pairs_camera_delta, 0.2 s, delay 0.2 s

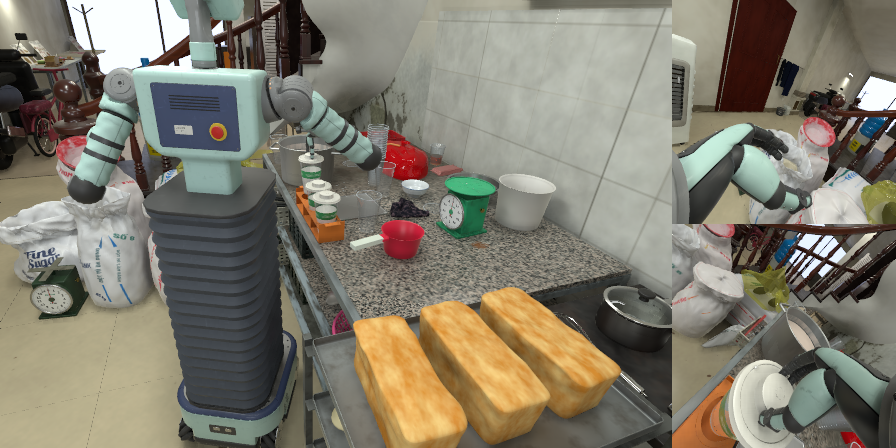R -101 -281 1555, -3 89 46, -23 -46 86, 43, tips 13 11 105, 19 67 105, 2 67 105. L -878 -309 1481, 6 -6 100, 100 -1 -6, 53, tips 13 -6 105, 18 -72 106, 3 -72 105. Base. Camera 731, 3 -88 -47

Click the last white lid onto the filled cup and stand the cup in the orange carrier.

R: position x=+0 y=-1 z=-1 grip=-15 thumb thumb_x=+3 thumb_y=+36 thumb_z=-11 index index_x=-2 index_y=-24 index_z=-6 middle middle_x=+1 middle_y=-13 middle_z=-3 | L: position x=+0 y=+0 z=+0 rotation rx=+0.1 ry=-0.1 rz=+0.1 grip=+1 thumb thumb_x=+0 thumb_y=+1 thumb_z=+0 index index_x=+0 index_y=+1 index_z=+0 middle middle_x=+0 middle_y=+0 middle_z=+0 | base forward=+0 left=+0 turn_left=+0.0
